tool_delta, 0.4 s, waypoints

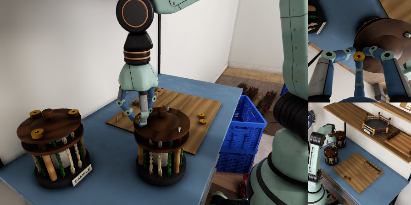R -38 265 419, 0 100 -1, 98 0 -21, 20, tips 0 -18 145, 14 8 145, -18 9 146. Base. Camera 1258, 0 47 88, 100 0 0

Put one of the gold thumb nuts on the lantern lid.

R500500501501500598485t499519490i480489487m526484483 B500500500
